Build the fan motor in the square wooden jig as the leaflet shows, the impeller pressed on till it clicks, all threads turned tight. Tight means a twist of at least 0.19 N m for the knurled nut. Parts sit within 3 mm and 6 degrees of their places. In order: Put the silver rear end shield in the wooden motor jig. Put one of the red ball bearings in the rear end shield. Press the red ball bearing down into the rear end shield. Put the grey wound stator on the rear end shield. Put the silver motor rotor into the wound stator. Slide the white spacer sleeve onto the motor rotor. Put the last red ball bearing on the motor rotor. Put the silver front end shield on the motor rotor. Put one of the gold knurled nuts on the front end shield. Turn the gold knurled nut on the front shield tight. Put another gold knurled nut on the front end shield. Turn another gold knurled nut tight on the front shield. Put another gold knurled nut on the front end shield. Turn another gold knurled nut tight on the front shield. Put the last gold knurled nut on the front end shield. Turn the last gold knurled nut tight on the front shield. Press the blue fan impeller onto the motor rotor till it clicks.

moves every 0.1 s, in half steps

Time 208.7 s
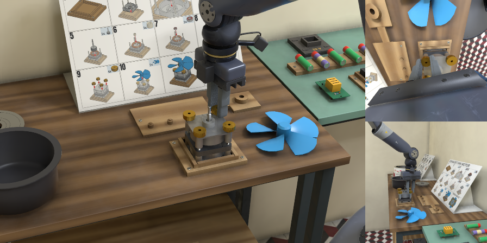C534 R522671513501600499545498411022e566560464

R503498499502618501500
R501498498501618498500
R501498498501618498500
R501498498503616499500
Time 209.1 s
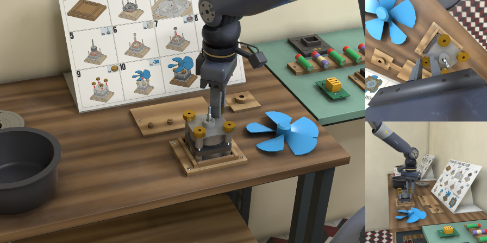C534 R522671513501600499458500409022e565560464

R501498498502618501500
R501498498502616501500
R501498498500620500500
R501500498501618498500
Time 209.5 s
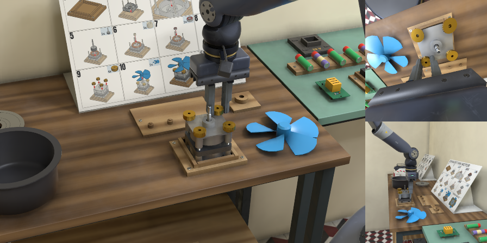C534 R522671513501600499403501476022e566560464

R501498498503616499500
R501498498503616499500
R501498498500616500500
R501498498500616500500
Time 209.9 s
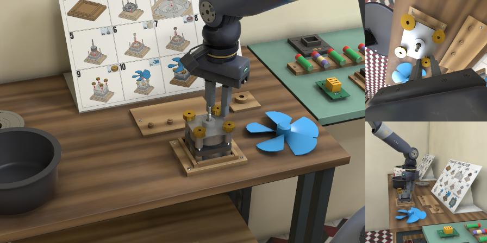C534 R522671513501600499420502560022e566560464

R501498498500616500500
R501498498500616500500
R501498498503618499500
R501498498503616499500
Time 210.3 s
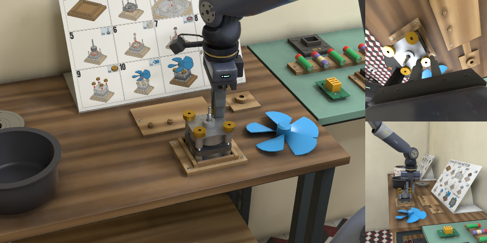C534 R522671513502600499496501600022e566560464

R500498500500618500500
R500498500500602500510
R500498500500520500508
R500498500500430500500
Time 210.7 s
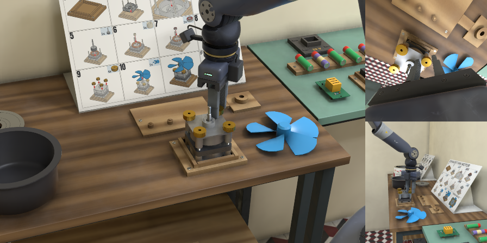C534 R522671513501600499533501594030e565560464

R503500499500392500500
R503500499500384500500
R503500499499380502500
R501498498497382501500
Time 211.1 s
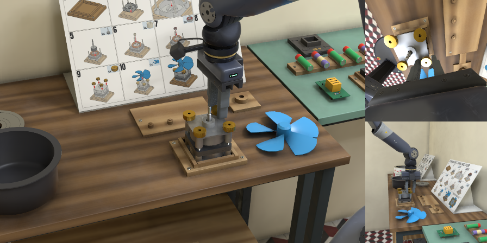C534 R522671513501600499449501586030e566560464

R502498501498382499500
R500500500500382500500
R501500498499384502500
R503498499499384502500
